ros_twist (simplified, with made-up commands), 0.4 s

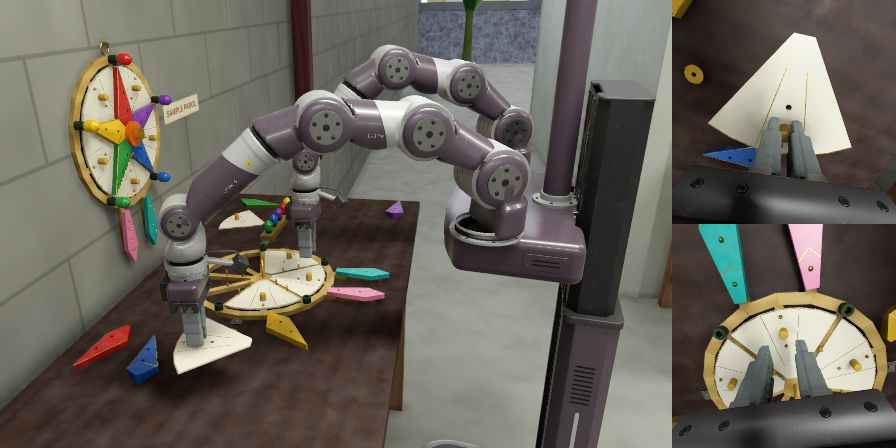R 474 48 98, 0 0 -100, -14 99 0, 28. L 522 450 102, 0 -1 -100, -32 95 -1, 13. Base. Camera 8 1145 642, 31 -87 -37, -94 -33 -2

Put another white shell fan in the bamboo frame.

right_twist: {linear: {x: -0.002, y: 0.003, z: 0.001}, angular: {x: 0.00, y: 0.00, z: 0.00}}
right_gripper: {position: 0.028}
left_twist: {linear: {x: -0.002, y: 0.003, z: 0.000}, angular: {x: 0.00, y: 0.00, z: 0.00}}
left_gripper: {position: 0.009}
cmd_vel: {linear: {x: 0.031, y: -0.036}, angular: {z: 0.076}}
